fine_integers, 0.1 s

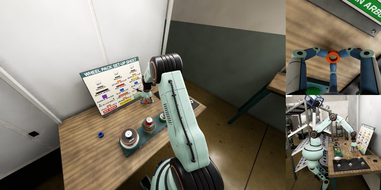R 496 -215 875, 1 0 -100, -9 -100 0, 30, tips 0 -24 132, 20 11 132, -20 11 132. Base. Head -36 44. Camera 39 161 1536, 58 -43 -69, -59 -80 0
49594,-21455,87530,31368,-1488,170,3047,0,-2415,13195,1964,1122,13176,-1999,1122,13195,0,0,0,-6362,7646

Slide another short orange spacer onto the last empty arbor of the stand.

46118,-21456,90896,31373,-1508,137,1590,0,-2118,13081,1472,892,12959,-1520,886,12979,-5,-6,0,-6362,7646
